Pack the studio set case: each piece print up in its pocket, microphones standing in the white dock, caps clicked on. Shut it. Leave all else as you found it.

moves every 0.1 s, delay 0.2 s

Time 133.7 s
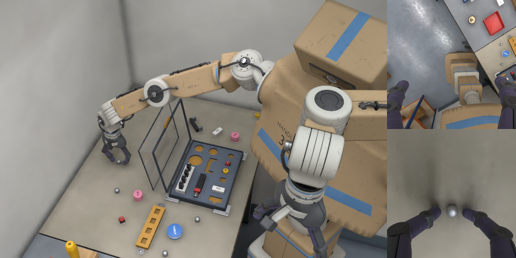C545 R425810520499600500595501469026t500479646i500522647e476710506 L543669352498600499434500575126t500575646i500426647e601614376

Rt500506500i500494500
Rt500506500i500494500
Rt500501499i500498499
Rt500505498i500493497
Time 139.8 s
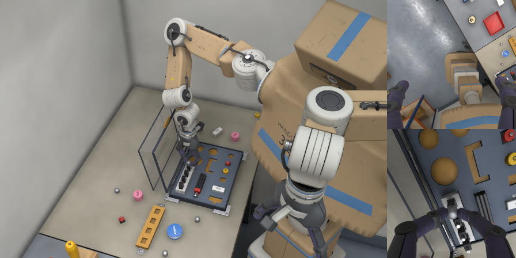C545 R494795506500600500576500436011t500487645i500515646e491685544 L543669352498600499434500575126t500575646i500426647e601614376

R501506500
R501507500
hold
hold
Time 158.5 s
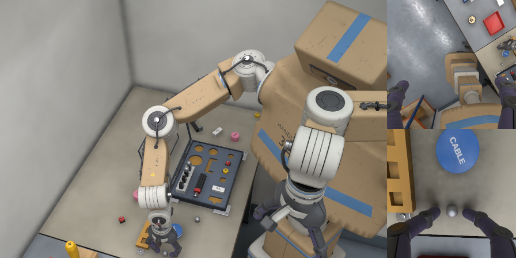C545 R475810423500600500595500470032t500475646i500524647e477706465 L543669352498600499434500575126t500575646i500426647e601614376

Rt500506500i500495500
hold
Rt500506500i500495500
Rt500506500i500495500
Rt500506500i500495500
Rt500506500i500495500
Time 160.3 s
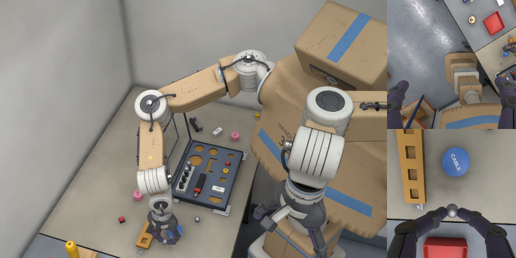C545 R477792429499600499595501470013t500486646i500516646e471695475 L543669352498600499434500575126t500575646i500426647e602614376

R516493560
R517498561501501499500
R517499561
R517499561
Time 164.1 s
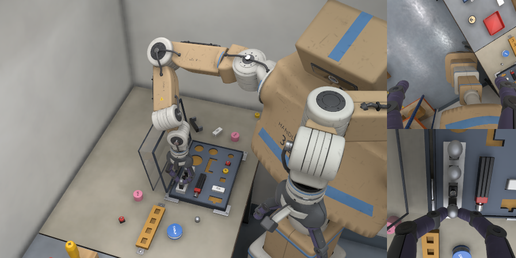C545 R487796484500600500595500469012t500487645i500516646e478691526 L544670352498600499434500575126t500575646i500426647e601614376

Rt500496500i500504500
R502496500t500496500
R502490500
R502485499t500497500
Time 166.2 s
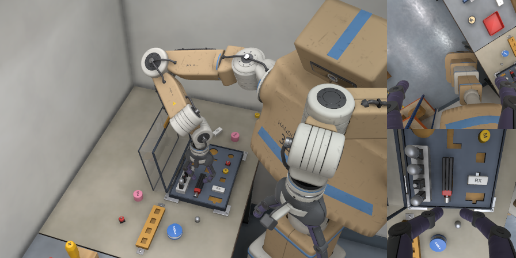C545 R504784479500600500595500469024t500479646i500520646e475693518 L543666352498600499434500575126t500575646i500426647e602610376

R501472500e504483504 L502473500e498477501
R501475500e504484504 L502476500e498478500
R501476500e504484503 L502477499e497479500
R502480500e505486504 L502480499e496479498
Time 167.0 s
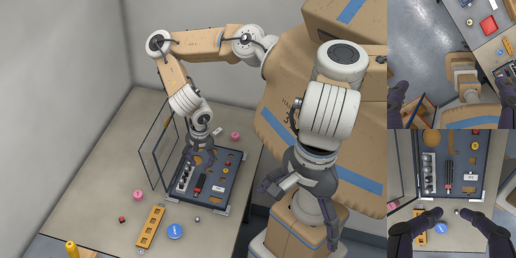C545 R504767479500600500595500469024t500479646i500520646e479682522 L543648352498600499434500575126t500575646i500426647e601593376

hold
hold
R504503512t500488500i500512500
R508509525500503499500t500482500i500518500 L502499500
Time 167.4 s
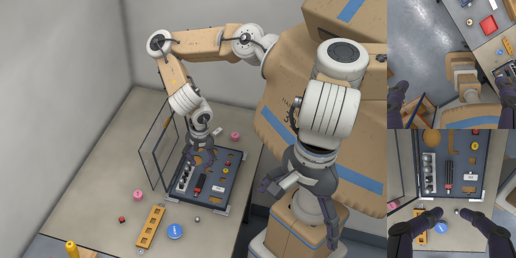C545 R504767479500600500595500469024t500479646i500520646e479683522 L543648352498600499434500575126t500575646i500426647e601593376

R512514539500513499500
R514516547500524500500t500492500
R513516548500532501500i500504500
R512515547500538501500
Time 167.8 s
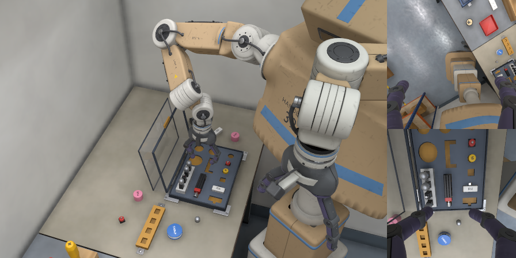C545 R508773493501600501589499453057t500462646i500536646e486676536 L543648352498600499434500575126t500575646i500426647e601593376

R512515545499540500500
R511514544499539500500
R511515545499539501500
R511515545499539501500
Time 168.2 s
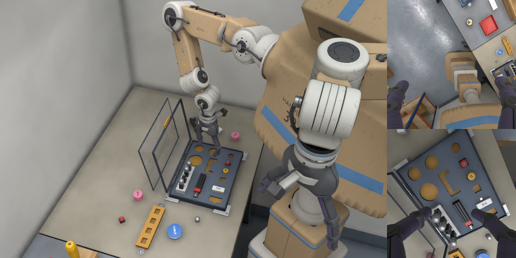C545 R512780512501600501552500415059t500462646i500538646e492666544 L543648352498600499434500575126t500575646i500426647e601593376

R512515545499539501500
R513515545499539501500
R513515544500539500500
R512515544500539500500
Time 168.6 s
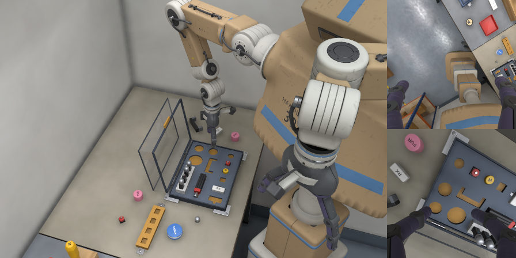C545 R516787530501600500499500400059t500462646i500538646e494666546 L543648352498600499434500575126t500575646i500426647e601593376

R512516544500539501500
R513517544500537501500
R513520543500530500500
R511522538500521500500e511530498
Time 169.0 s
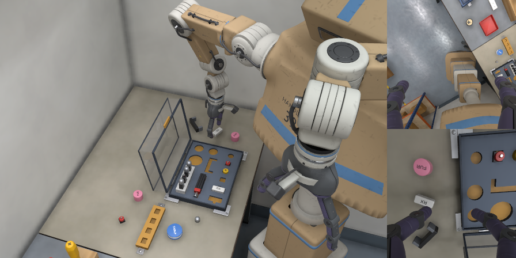C545 R521794548500600499447500415059t500462646i500538646e496673547 L543648352498600499434500575126t500575646i500426647e601593376

R507521525501511501500
R504519511
R503510503501501500500
R501503500
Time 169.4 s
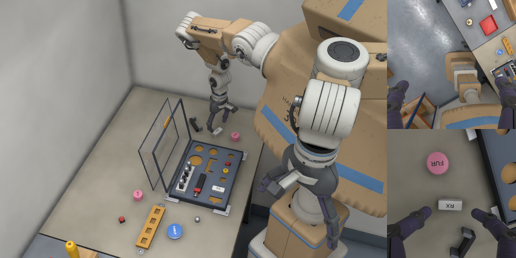C545 R524803560500600499432500427059t500462646i500538646e501684546 L543648352498600499434500575126t500575646i500426647e601593376

R500499500
hold
hold
R500503500500500501500
R499507500
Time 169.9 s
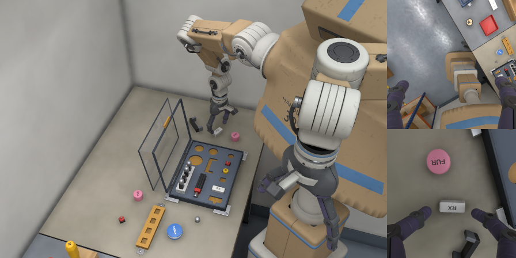C545 R524804560501600500431500427059t500462646i500538646e501685546 L543648352498600499434500575126t500575646i500426647e601593376

R500510500501500501500
R501510500
R501508500
R502505500
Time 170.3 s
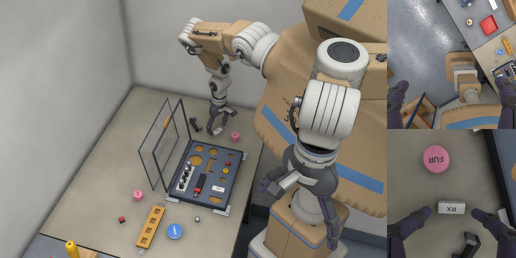C545 R523808560499600500431500427059t500462646i500538646e503689545 L543648352498600499434500575126t500575646i500426647e601593376

R501502500
hold
hold
hold
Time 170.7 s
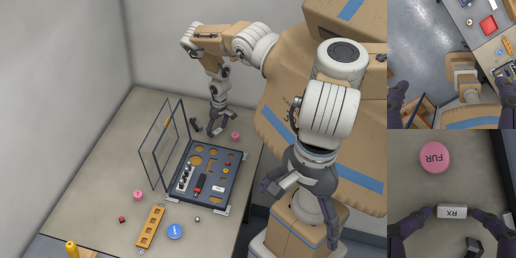C545 R523810560499600500431500427059t500462646i500538646e503690545 L543648352498600499434500575126t500575646i500426647e601593376

Rt500512500i500488500
hold
Rt500512500i500488500
Rt500502500i500498500
Rt500508497i500487496
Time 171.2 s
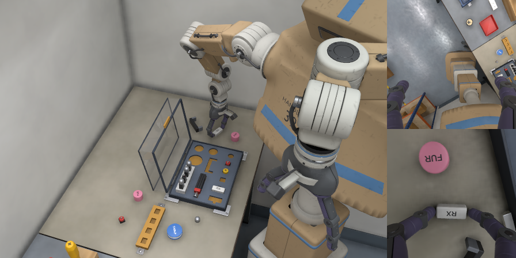C545 R523810560499600500431500427043t500471646i500530647e503690545 L543648352498600499434500575126t500575646i500426647e601593376

Rt500515495i500476492
Rt500519493i500471489
hold
R501491499t500520493i500471490
R501478498500499500500
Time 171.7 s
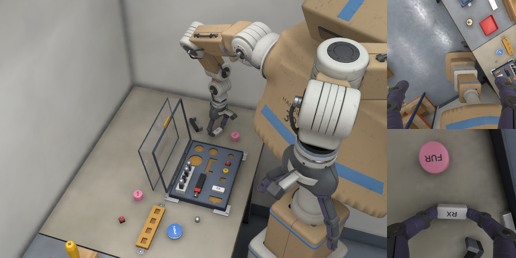C545 R523810560499600500431500427040t500472646i500529646e503690545 L543648352498600499434500575126t500575646i500426647e601593376

R501470487500492500500t500520494
R499470469499482500500
R498477455499472500500
R498487450500465500500
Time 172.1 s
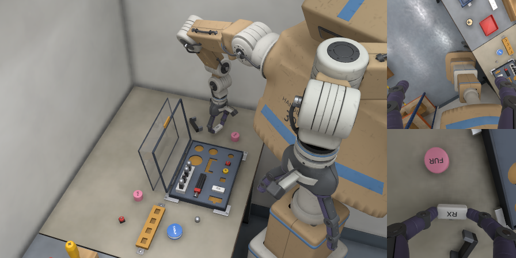C545 R523802556499600501437500422040t500472645i500529646e499681546 L543648352498600499434500575126t500575646i500426647e601593376

R498495448500462500500
R498498447500461500500
R498499448499460500500
R498499447499460500500
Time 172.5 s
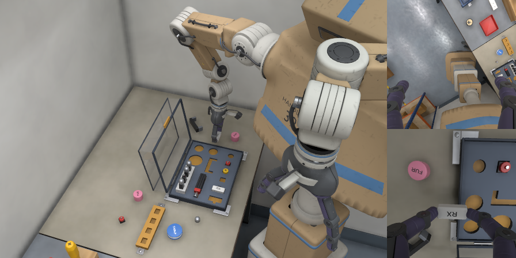C545 R521797536499600500481500402040t500472646i500529646e495678544 L543648352498600499434500575126t500575646i500426647e601593376

R498499448500461500500
R498499449500462500500
R498499448500461500500e488518479
R498499448500461500500e486521472
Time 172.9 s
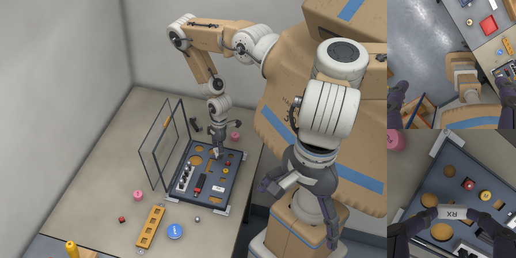C545 R520797514499600499537500407040t500472646i500529646e493683539 L543648352498600499434500575126t500575646i500426647e601593376

R498499448501461500500
R498499447501461500500
R498501448500466500500
R498505451500476500500
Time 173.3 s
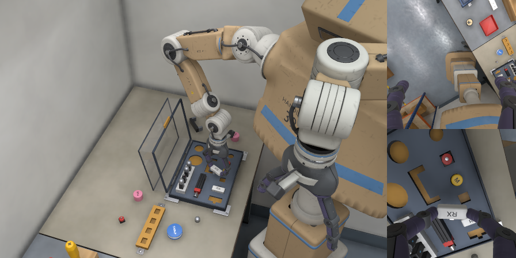C545 R519797493500600499581500441040t500472646i500529646e487693526 L543648352498600499434500575126t500575646i500426647e601593376

R499510461501485500500
R500515477
R501513491
R501506498500500500500
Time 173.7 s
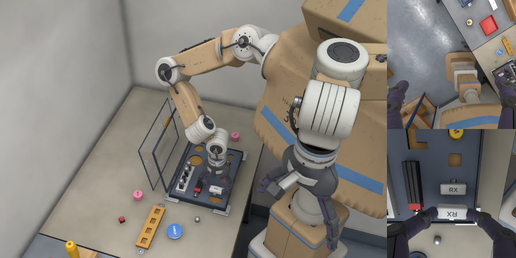C545 R518800475500600499595500469040t500472646i500529646e485701512 L543648352498600499434500575126t500575646i500426647e601593376

hold
R502499500
hold
hold
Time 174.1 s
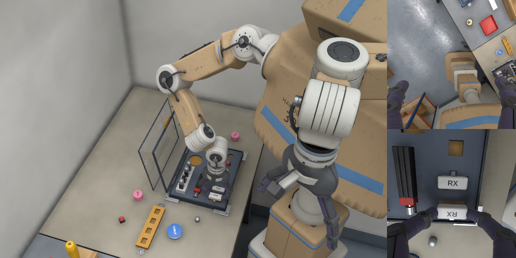C545 R518803474500600499595500470040t500472646i500529646e486702511 L543648352498600499434500575126t500575646i500426647e601593376

R501502501
R501504501
R501504501
R501503500
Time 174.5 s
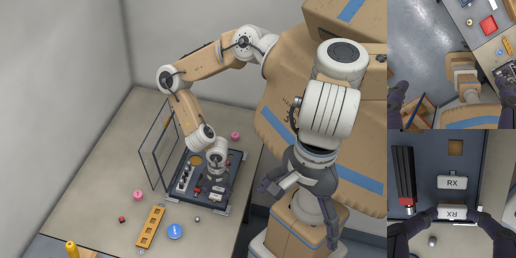C545 R518804474500600499595500470040t500472646i500529646e486703511 L543648352498600499434500575126t500575646i500426647e601593376

R501502500
R501501500
R501500500
hold
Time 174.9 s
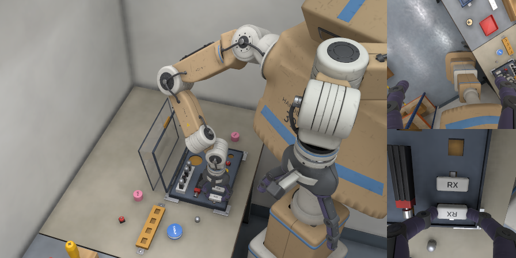C545 R518806474500600499595500470040t500472646i500529646e487703511 L543648352498600499434500575126t500575646i500426647e601593376

hold
Rt500510497i500485496
Rt500499500i500499500
Rt500498500i500502500
Rt500496500i500504500
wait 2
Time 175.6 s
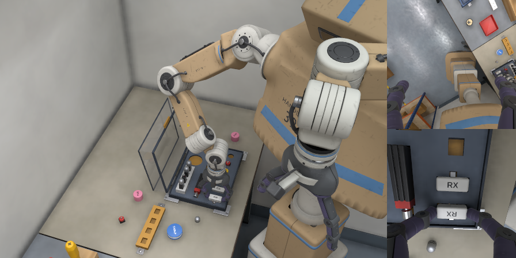C545 R518806474500600499595500469044t500470646i500531646e487703511 L543648352498600499434500575126t500575646i500426647e601593376

Ri500502500
hold
R501498500
R501495500
R501492500t500499500i500499500
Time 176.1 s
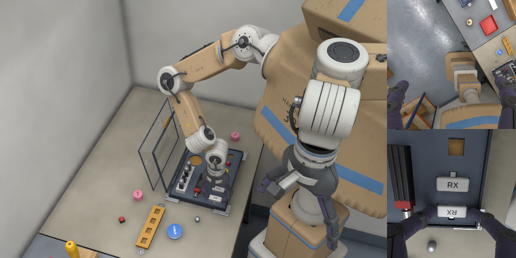C545 R518806474500600499595500470049t500467646i500534646e487703511 L543648352498600499434500575126t500575646i500426647e601593376

R501490500t500498500i500500501
R498488498
R493484495
R482484490499503500500
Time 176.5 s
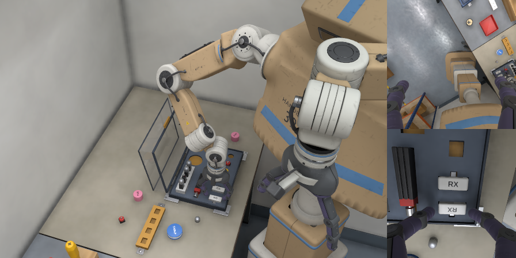C545 R517803474500600499595500470051t500466646i500534647e486702511 L543648352498600499434500575126t500575646i500426647e601593376

R467488482498507501500
R455493477496512502500
R449496473494517503500e491488496
R449498474493520504500e493491496
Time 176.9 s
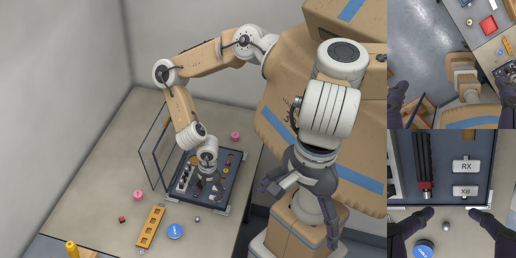C545 R504798467499600496592500461051t500466646i500534647e482697511 L543648352498600499434500575126t500575646i500426647e601593376

R448498475493521505500e495495495
R447498479493521506500e497497496
R446498483493520507500e497498495
R444499488493520507500
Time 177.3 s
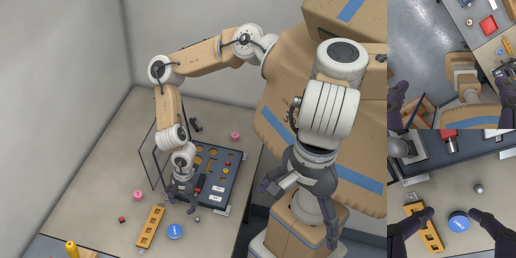C545 R482798456490599488577500436051t500466646i500534647e480694509 L543648352498600499434500575126t500575646i500426647e601593376

R443499494494521507500
R443498500495520508500
R444499503496519508500
R449501504497516507500
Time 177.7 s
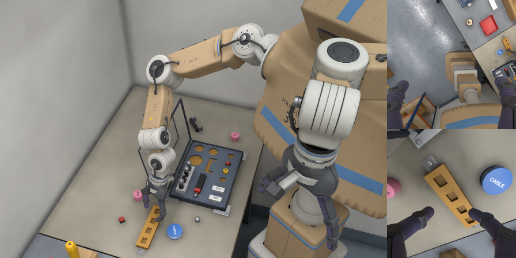C545 R458798453477596485555500417051t500466646i500534647e479694507 L543648352498600499434500575126t500575646i500426647e601593376

R456503504498511505500
R469506503499505503500
R483510502
R494509501
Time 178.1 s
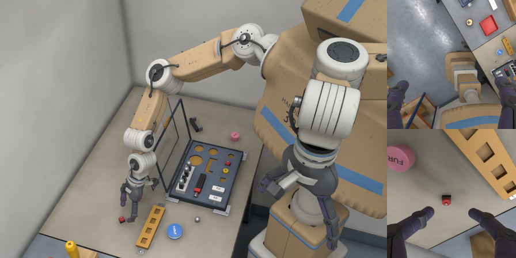C545 R439800455469594486540500409051t500466646i500534647e479696502 L543648352498600499434500575126t500575646i500426647e601593376

R500504501
hold
hold
hold
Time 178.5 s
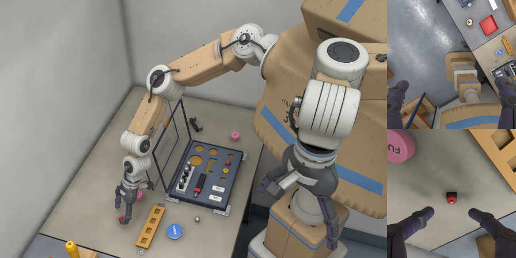C545 R437803455468594486541500409051t500466646i500534647e480698500 L543648352498600499434500575126t500575646i500426647e601593376

R501504501500498501500t500510501i500494500
R502509501500495501500
R502511501t500505500
R502511500500498500500t500503500i500494500
